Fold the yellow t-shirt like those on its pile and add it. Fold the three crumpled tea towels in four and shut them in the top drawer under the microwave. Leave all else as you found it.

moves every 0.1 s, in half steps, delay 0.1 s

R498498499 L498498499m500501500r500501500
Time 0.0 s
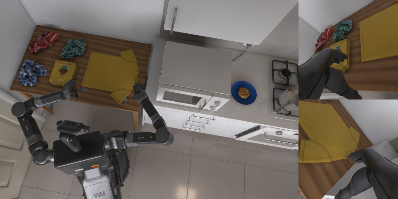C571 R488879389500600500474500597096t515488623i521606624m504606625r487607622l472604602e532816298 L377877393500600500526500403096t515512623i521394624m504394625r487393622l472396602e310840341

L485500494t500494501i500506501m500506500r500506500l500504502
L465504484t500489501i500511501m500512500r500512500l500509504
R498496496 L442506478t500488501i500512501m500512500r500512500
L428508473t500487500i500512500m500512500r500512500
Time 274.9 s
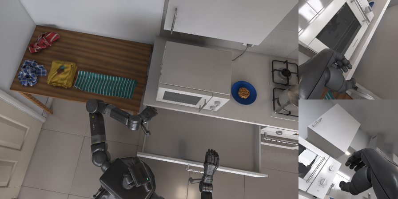C571 R608853282513517598502402517041t515519625i521575625m504575626r487576622l473578609e594853156 L517855339515598514427521434025t515473624i521433626m504433625r488433622l472431609e424839350

R487502515495492506500
R479506522491488509500
R473510530490484510500
R466512537486482512500e514516525
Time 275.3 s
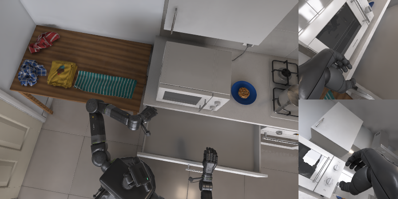C571 R605854285506522597506403522041t515519625i521575625m504575626r487576622l473578609e595855157 L517855339515598514427521434025t515473624i521433626m504433625r488433622l472431609e424839350

R461512543481478516500
R456512547477476518500
R451518551474478518500
R448516554471478519500
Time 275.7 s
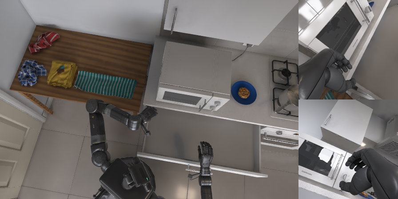C571 R596858294487535593513408537041t515519625i521575625m504575626r487576622l473578609e598859163 L517855339515598514427521434025t515473624i521433626m504433625r488433622l472431609e424839350

R445514554467480521500
R447514555465484521500
R448512554461488519500e522510568
R451508553460492518500e521500573
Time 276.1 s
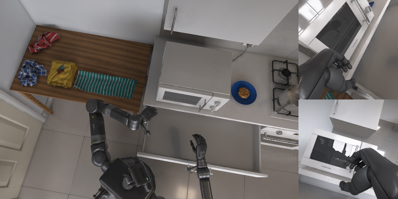C571 R585863306469552580519421559041t515519625i521575625m504575626r487576622l473578609e602864175 L517855339515598514427521434025t515473624i521433626m504433625r488433622l472431609e424839350

R457504553458500517500e519496579
R459500549459506515500e516494583
R467498545459514512500e513488584
R472494542462522507500e509478586
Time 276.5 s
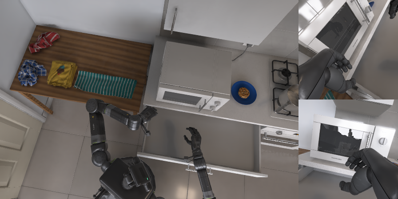C571 R576865316462569562527444578041t515519625i521575625m504575626r487576622l473578609e606864191 L516855339515598514427521434025t515473624i521433626m504433625r488433622l472431609e424839350

R477494535464526501500e505468585
R479496529466530495500e500460584
R485496521467534488500e496452584
R492498514469536482500e493442574
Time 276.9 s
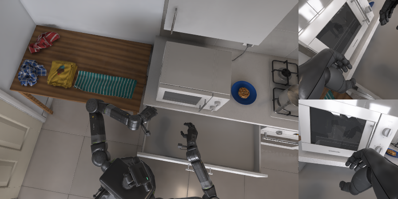C571 R572864323473583549543465583041t515519625i521575625m504575626r487576622l473578609e608857208 L516855339515598514427521434025t515473624i521433626m504433625r488433622l472431609e424839350

R499494504474536478500e486440569
R505488496479538475500e483442564
R510480490483540473500e480438557
R514474488487538471500e478438551
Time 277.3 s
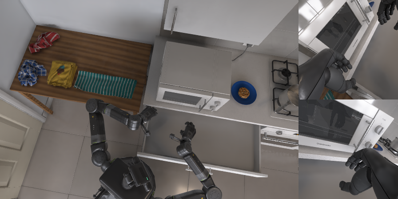C571 R573864323498593537560471575041t515519625i521575625m504575626r487576622l473578609e605846222 L516855339515598514427521434025t515473624i521433626m504433625r488433622l472431609e424839350

R515466483493536472500e475438541
R514466481497534473500e475444534
R511464481499530474500e479454529
R510464483501526478500e477462528
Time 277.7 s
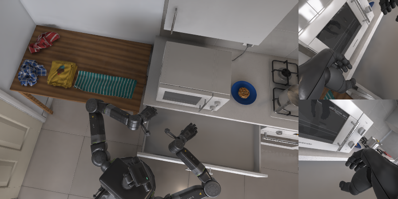C571 R577857320525592530571461559041t515519625i521575625m504575626r487576622l473578609e601833231 L516855339515598514427521434025t515473624i521433626m504433625r488433622l472431609e424839350

R507468483503522482500e481466519
R506470485503518485500
R502482487501512488500
R502486494502508494500
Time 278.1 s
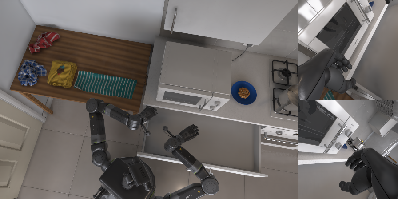C571 R579851317540588527573452548041t515519625i521575625m504575626r487576622l473578609e597826235 L516855339515598514427521434025t515473624i521433626m504433625r488433622l472431609e424839350

hold
R500498497
hold
hold
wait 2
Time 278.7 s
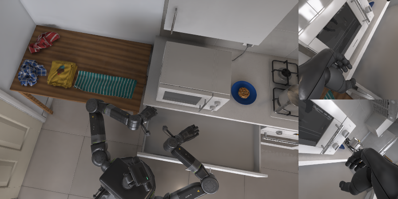C571 R579850317542587527574450546041t515519625i521575625m504575626r487576622l473578609e596825236 L516855339515598514427521434025t515473624i521433626m504433625r488433622l472431609e424839350

R500500497
hold
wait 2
B500502499
B499507498
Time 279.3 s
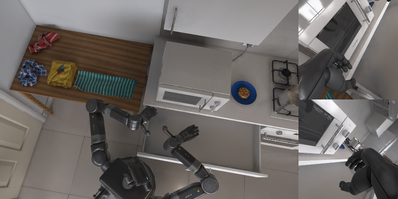C571 R579850316542587527574450546041t515519625i521575625m504575626r487576622l473578609e596825236 L516855339515598514427521434025t515473624i521433626m504433625r488433622l472431609e424839350

B498514495
B497521492
B497529489
B496536486
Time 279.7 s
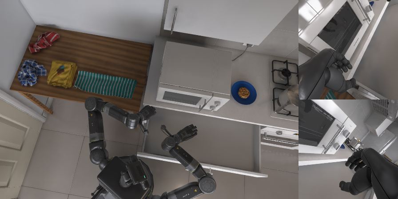C571 R576850317543587526574450544041t515519625i521575625m504575626r487576622l473578609e592825237 L513855342515598514426521436025t515473624i521433626m504433625r488433622l472431609e421839353

B495543484
B494549482
B494554480
B494558478
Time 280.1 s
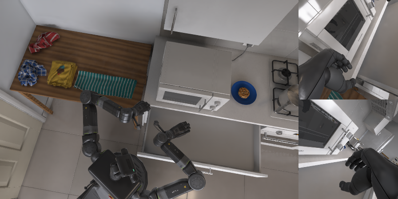C571 R564850322544587524576450541041t515519625i521575625m504575626r487576622l473578609e578825240 L503855349516598513423521439025t515473624i521433626m504433625r488433622l472431609e412839364

B493562476
B493566475
B493569474
R497498500 B493570474
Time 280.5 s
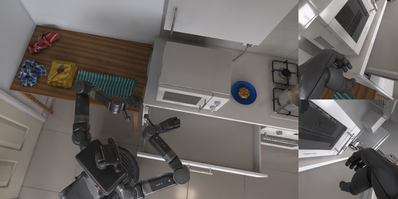C571 R548850330545587521579450535041t515519625i521575625m504575626r487576622l473578609e557825247 L489855361517598512419521445025t515473624i521433626m504433625r488433622l472431609e400839382

B492572473
B493571473
B493571473
B493569474
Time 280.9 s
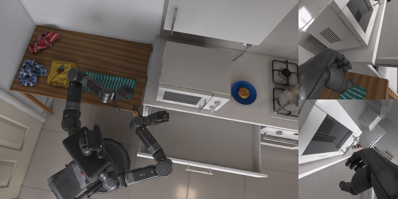C571 R531850340547587517582450529041t515519625i521575625m504575626r487576622l473578609e534825256 L474855376518598510415521451025t515473624i521433626m504433625r488433622l472431609e388839403

B493567474
B493565475
B493561477
B494555480
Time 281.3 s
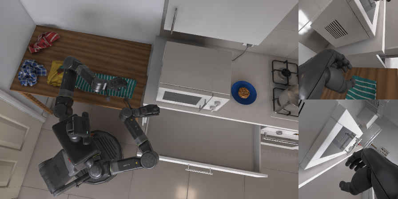C571 R516850351548587514583450523041t515519625i521575625m504575626r487576622l473578609e512825267 L462855390519598509412521458025t515473624i521433626m504433625r488433622l472431609e378839424

B495550481
B495545483
B495539485
B496531488
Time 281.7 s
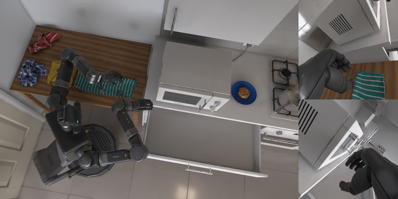C571 R506850359549587511585450519041t515519625i521575625m504575626r487576622l473578609e496825276 L454855402519598508410521462025t515473624i521433626m504433625r488433622l472431609e371839441

B497524491
B498518493
B499510496
hold
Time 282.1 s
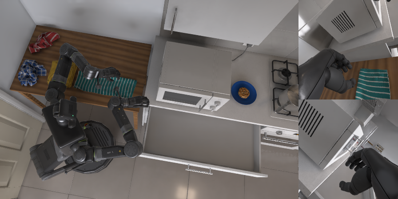C571 R501850363549587510585450517041t515519625i521575625m504575626r487576622l473578609e488825281 L450855407519598508409521465025t515473624i521433626m504433625r488433622l472431609e368839449

hold
hold
hold
hold
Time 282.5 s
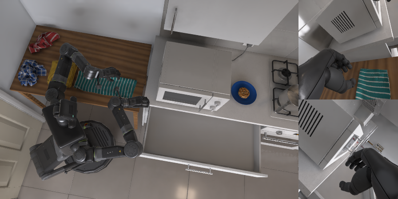C571 R501850363549587510585450516041t515519625i521575625m504575626r487576622l473578609e488825281 L450855407519598508409521465025t515473624i521433626m504433625r488433622l472431609e368839450

hold
hold
hold
R494500505500500503500t500503500i500499501m500497500r500497500l500499500 L506502505502506501500t500502500i500499500m500498500r500498500l500498500
R486504512499498504500t500505499i500499500m500499499l500496500e493486512 L513508512500512503500t500505500i500496500m500495500r500495500l500495500
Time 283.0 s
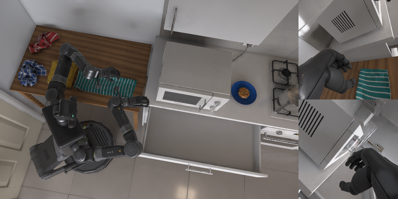C571 R501850363549587510585450517041t515519625i521575625m504575626r487576622l473578609e488825282 L450855407519598508409521465025t515473624i521433626m504433625r488433622l472431609e367839450

R483506517498498506500t501516497i500493499m500496499r500497500e493484517 L517514520500516503500
R481506519499498509500t500501500i500497500m500498500e490482520 L517514520500520503500
R480510520497498510500t501508499i500495500m500497500e489480522 L521516523499522504500
R482510521499498509500t499493501i500501500m500500501e485474524 L523516522499522504500
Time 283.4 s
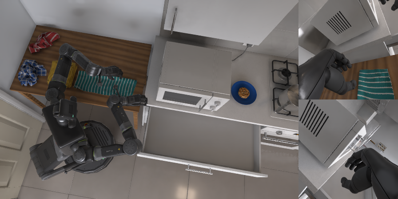C571 R498852367545589509587454518027t516529623i521571625m504572625r487572622l473574609e486823285 L453858411518598506405519475034t515477624i521429626m504429625r488428622l472426609e365842451

R479516522497498510500i500501500e490488527 L523522522499524504500
R481518523497498510500e494500528 L525522523500526503500
R478522526499498512500 L527526524502526504500
R478524526499498512500 L528528523501528506500
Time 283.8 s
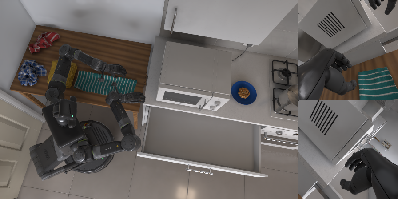C571 R493855372538592508590461520033t515523624i521571625m504572626r487572622l473574609e484820290 L458863416515599503402515492034t515478624i521429626m504429625r488428622l472426609e364846451

R478524526498498513500 L527528520501528506500
R480528525498498513500 L527530520501530506500
R478532526498498513500 L529532518501532506500
R478536526496498512500 L529534518501532506500
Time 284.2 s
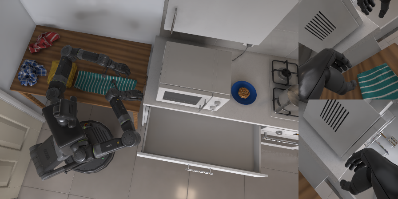C571 R489861378530595507593469522034t515522624i521572625m504572626r487572622l473574609e484823296 L464869421511599500401511512034t515478624i521429626m504429625r488428622l472426609e366850451

R481538526496498512500 L527534514501532506500
R481538526498496513500 L526536512501532506500
R484538525498496513500 L527538510501530506500
R484544525498498513500e496520526 L527540507501526506500
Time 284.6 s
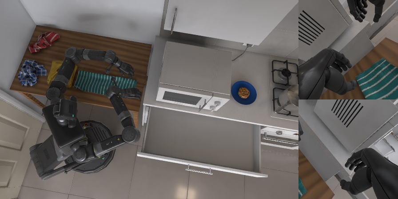C571 R485869384521598505595479524034t515522624i521572625m504572626r487572622l473574609e483827302 L470877424507600498406507534034t515478624i521429626m504429625r488428622l472426609e372854450

R483552527498500513500 L528542506502520504500
R482558529498498513500 L528546503504516505500
R484564528499498512500 L528550503504516505500
R487568528499498512500 L528552503502516504500e539514484
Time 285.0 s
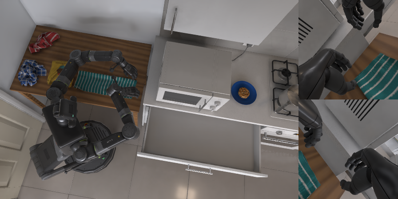C571 R481880390511599503596488525034t515522624i521572625m504572626r487572622l473574609e483833309 L476886426502600498413503549034t515478624i521429626m504429625r488428622l472426609e380858447

R487570525499500512500 L525550503502514504500
R486568522499500512500 L523548502502514504500
R490562517499498512500 L518546499504514505500
R492556514500498510500 L514542498502514504500
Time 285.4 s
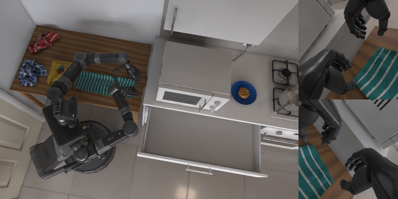C571 R478895396503600502596497526034t515522624i521572625m504572626r487572622l473574609e481842314 L481897427499600499419499558034t515478624i521429626m504429625r488428622l472426609e387861444

R497546508500500507500 L510534497502510504500
R498540503500500507500 L504532498500508503500
R500532500 L502530497502504501500
R500528500 L501526498
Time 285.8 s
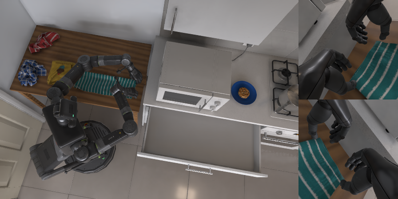C571 R477906398496600501596503527034t515522624i521572625m504572626r487572622l473574609e481849316 L483906427496600501424496564034t515478624i521429626m504429625r488428622l472426609e392864440

R500524500 L501522498
R501522498 L500520497
R501518498 L501518496
R501514498 L501514496
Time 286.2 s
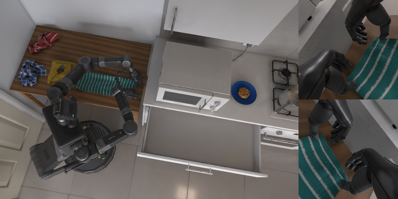C571 R477912398496600501596504527034t515522624i521572625m504572626r487572622l473574609e481853316 L483911427495600501424496565034t515478624i521429626m504429625r488428622l472426609e392867440

R501510498 L498512496
R502508497 L498510496
hold
R500502497
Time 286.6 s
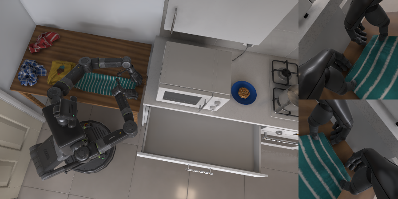C571 R477914399496600501596504527034t515522624i521572625m504571626r487572622l473574609e481854316 L484914427496600501424496565034t515478624i521429626m504429625r488428622l472426609e392868439

L500500497
Rt501500500 Li500499499
Rt501503500i500498500m500497500r500497500l500498500 Lt500497500i500504500m500503500r500503500l500502500
R496502495t500505500i500496500m500495500r500494500l500496500 L498500499t500495500i500505500m500505500r500505500l500505500
R494502495l500496500 L494500501r500505500
R494502495t500504500i500496500m500495500r500494500l500495500 L493500502t500496500i500506500m500505500r500505500l500505500
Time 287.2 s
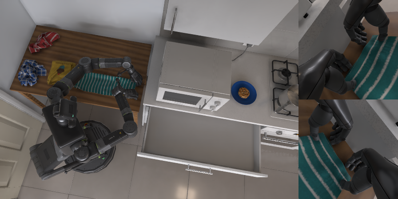C571 R477914399496600501596504527031t515523624i521570625m504569625r487569622l473572609e481855316 L484914427496600501424496565030t515476624i521431626m504431625r488430622l472428609e393869439

R495502496t500504500i500496500m500495500r500494500l500495500 L493500502t500496500i500506500m500505500r500505500l500505500
R494502495t500504500i500496500m500495500r500494500l500495500 L495500504t500496500i500506500m500505500r500505500l500506500
Rt500504500i500496500m500495500r500494500l500495500 L495500504t500496500i500507499m500505500r500505500l500506500
R494502495t500504500i500496500m500495500r500494500l500495500 L493500502t500496500i500507499m500505500r500505500l500506500
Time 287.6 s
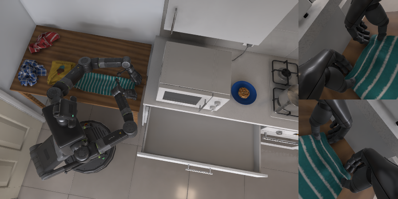C571 R476914398496600501596504527021t515528624i521565625m504563625r487562622l473566610e481855316 L483914427496600501424496565019t515471624i521437626m504437625r488437622l472435609e392869440

R494502495t500504500i500495500m500495500r500494500l500494500 L493500502t500496500i500506500m500505500r500505500l500506500
R494502495t500505500i500495500m500495500r500494500l500494500 Lt500495500i500505500m500505500r500505500l500506500
R494502495t500505500i500495500m500494500r500494500l500494500 L496500502t500495500i500506500m500506500r500505500l500506500
R494502495t500505500i500494500m500494499r500494499l500494500 L495500504t499495500i500508499m500506500r500505500l500506500
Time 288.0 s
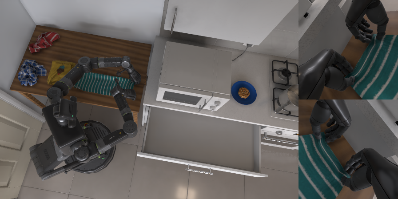C571 R475914398496600501596504527013t515531624i521561626m504558626r487554622l473559610e481855316 L482914428496600501424496565009t516467625i521442626m504443626r488443622l472442610e391869440

R494502495t499506500i500493500m500493499r500494499l500494500 L492500504t499494500i500508499m500506500r500505500l500506500
R492504494t499506500i500492499m500493499l500494500 L492500504t499494500i500509498m500507499r500505500l500505500
R492504494t499507499i499490498m500492498 L494500505t499493500m500506499r500506500
R492504494t499502499i499490498m500497498 L495502504t499492499
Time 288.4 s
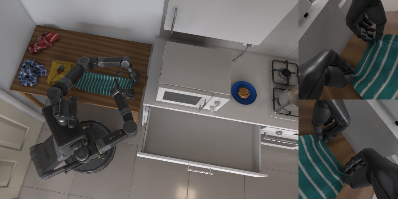C571 R475914398496600502596503527006t516535625i522557627m504554627r487547621l473552610e481855316 L481914429496600501424496565000t516462625i522448626m504448627r488449622l472450610e390869441

R492506494 L495502504t499492499e498494503
Rt500511497m501494497 L495502504t500483493i498510496m501507496
Rt502527490i499488494m501490495 Lt502470485i497517492m502511494
R496504495t504538481i498481490m501486493 Lt505459477i496523488m502514492
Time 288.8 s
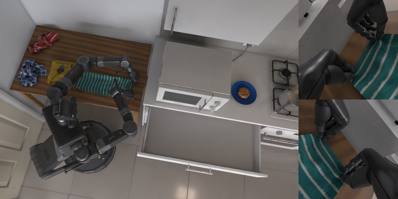C571 R474914398496600502596503527002t516535625i521552626m504554627r487547621l473549610e481855317 L481914429496600501424496565000t515458626i522450625m503450627r488453622l472451610e390868441

Rt504539479i498479489m501486493 Lt507463480
Rt503537480 Lt506465481
hold
L499500502
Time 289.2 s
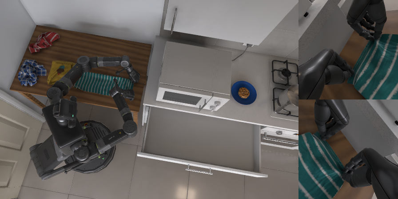C571 R473914398496600502596503527000t517540624i521554626m506551626r487547621l473549610e481855317 L480914429496600501424496565000t513451623i522451625m503452626r488453622l472451610e389868441

R498498496498500499500 L497492500501500498500
R495488496 L497484500500500497500
R494476498498500496500 L496474499499500494500
R494466498499500494500 L494466495499500494500
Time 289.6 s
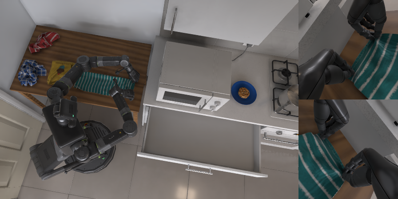C571 R473913398497600501596503527000t517541624i521554626m507551626r487547621l473549610e480854317 L480913430497600501424497565000t513451623i522451625m503452626r488453622l472451610e389868442

R493464500499500492500 L492462497499500494500
R493464500e493474510 L492462497499500494500
R493464500499500494500 L494464498498500493500t502506501i499499500m501498499r500496500l500496500
R496464499499500494500 L495464496498500493500t501507501i500498501m501498500
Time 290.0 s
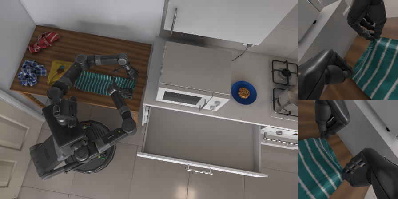C571 R472906398501600500596499527000t517541624i521554626m507551626r487547621l473549610e479850319 L479906429501600500424501565000t513451623i522451625m503451626r488453622l472451610e386866443

R496472499499500494500 L495470496499500494500t501506500m500498500
R497476498499500494500 L495474496t501499498i500503499m499500500
R497484498 L497484498500500497500t500499499i500502499
Lt500498499i500502499
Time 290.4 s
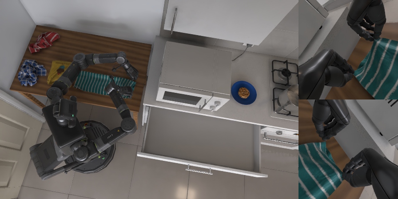C571 R471901398505600499596495527000t517541624i521554626m507551626r487547621l473549610e478846320 L478900429505600499424504565000t513455623i522449626m503450625r488449622l472447610e384864445

Lm501500500
hold
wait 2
L499498494
hold
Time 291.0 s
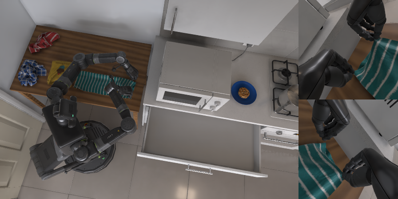C571 R471900398505600499596495527000t517541624i521554626m507551626r487547621l473549610e478846320 L478900429505600499424505565000t513455623i523449626m504449626r488449622l472447610e383864445

L499496494i500501500
Lm499500500
L500496497
hold
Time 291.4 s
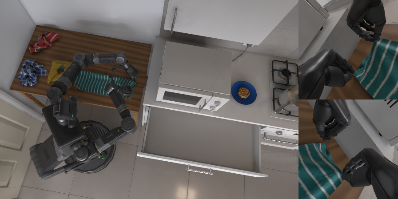C571 R471900398505600499596495527000t517541624i521554626m507551626r487547621l473549610e478846320 L478900429505600499424505565000t513455623i523449626m503449626r488449622l472447610e383864445

L500498497t500501500i501500500m500499500r500498500l500498500
L502498494t500512501i500490501m499490501r499489501l500493501
L503498492t500524502i501481502m500478502r500483501l499480500
L504498491500498503500t500526501i499477500m500474501r500481500l499479500
L503500490t501518500i499483500m501484499r501489499l500488499
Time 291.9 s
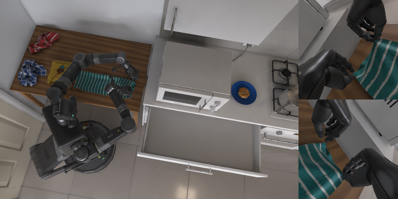C571 R471900398505600499596495527000t517541624i521554626m507551626r487547621l473549610e478846320 L479900428505600499424505565011t513466624i524440627m502439627r487440623l472439611e384864445

L503500490i498491498r500491499l501491499
L503502490m501499499r500494499l501495499
L503502490500498500500
L503504490499498502500t501499501i499500500m501500500r500498500
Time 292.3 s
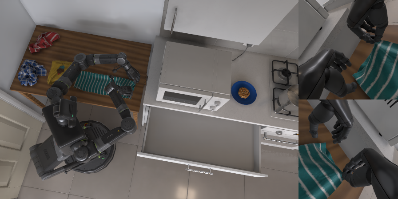C571 R471900398505600499596495527000t517541624i521554626m507551626r487547621l473549610e478846320 L480901427504600499423504564045t514483624i522424626m503424626r488425622l472422609e385864444

L504504491500498503500t501499501
L504506491500498503500
L503506492
L500508493500498500500
